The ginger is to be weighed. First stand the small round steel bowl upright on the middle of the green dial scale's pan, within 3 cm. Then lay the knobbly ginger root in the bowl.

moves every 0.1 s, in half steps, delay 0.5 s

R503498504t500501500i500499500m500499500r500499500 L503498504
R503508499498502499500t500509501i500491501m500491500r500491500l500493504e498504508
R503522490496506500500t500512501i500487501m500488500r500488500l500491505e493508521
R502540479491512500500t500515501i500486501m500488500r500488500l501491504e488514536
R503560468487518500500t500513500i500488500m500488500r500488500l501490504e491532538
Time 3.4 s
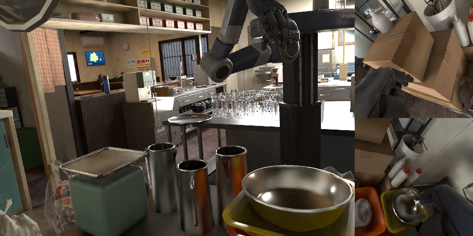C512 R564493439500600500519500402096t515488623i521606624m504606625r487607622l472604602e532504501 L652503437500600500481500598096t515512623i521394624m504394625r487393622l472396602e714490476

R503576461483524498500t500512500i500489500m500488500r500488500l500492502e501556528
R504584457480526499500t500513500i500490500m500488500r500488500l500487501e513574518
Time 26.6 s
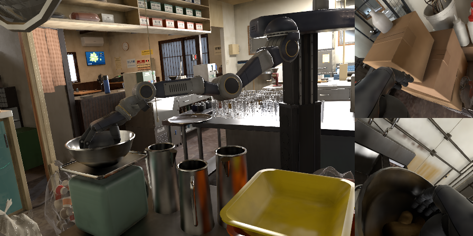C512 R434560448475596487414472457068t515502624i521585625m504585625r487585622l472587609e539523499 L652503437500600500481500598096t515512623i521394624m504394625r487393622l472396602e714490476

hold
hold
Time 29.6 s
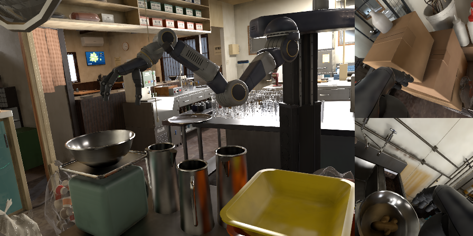C512 R454521458475596488414472457083t515498625i521596626m504596625r487596622l473595607e544529496 L652503437500600500481500598096t515512623i521394624m504394625r487393622l472396602e714489476

hold
hold
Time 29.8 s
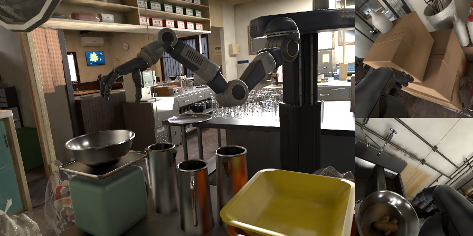C512 R454521458475596488414472457083t515498625i521596626m504596625r487596622l473595607e544529496 L652503437500600500481500598096t515512623i521394624m504394625r487393622l472396602e714490476

hold
hold
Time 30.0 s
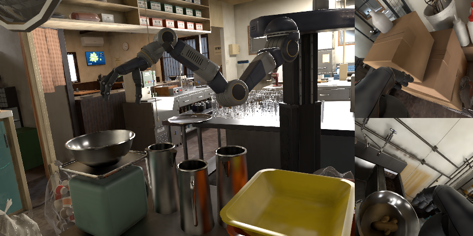C512 R454521458475596488414472457083t515498625i521596626m504596625r487596622l473595607e544529496 L652503437500600500481500598096t515512623i521394624m504394625r487393622l472396602e714490476

hold
hold
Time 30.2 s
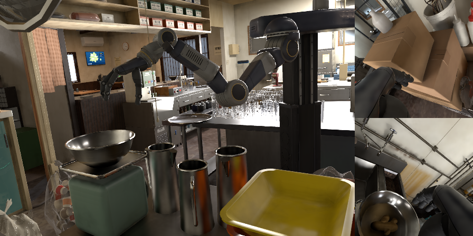C512 R454521458475596488414472457083t515498625i521596626m504596625r487596622l473595607e544529496 L652503437500600500481500598096t515512623i521394624m504394625r487393622l472396602e714490476

hold
hold
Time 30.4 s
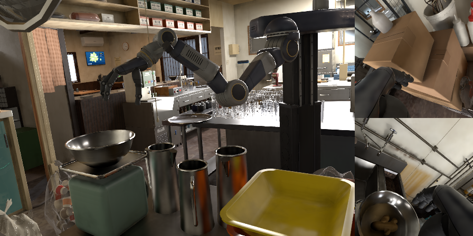C512 R454521458475596488414472457083t515498625i521596626m504596625r487596622l473595607e544529496 L652503437500600500481500598096t515512623i521394624m504394625r487393622l472396602e714490476

hold
hold
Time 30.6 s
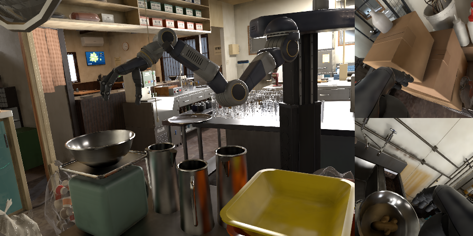C512 R454521458475596488414472457083t515498625i521596626m504596625r487596622l473595607e544529496 L652503437500600500481500598096t515512623i521394624m504394625r487393622l472396602e714490476

hold
hold
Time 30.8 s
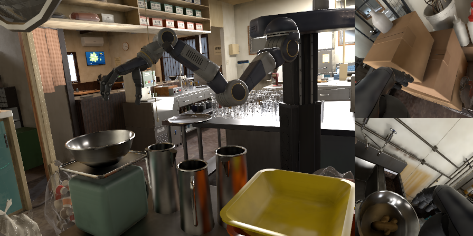C512 R454521458475596488414472457083t515498625i521596626m504596625r487596622l473595607e544529496 L652503437500600500481500598096t515512623i521394624m504394625r487393622l472396602e714490476

done
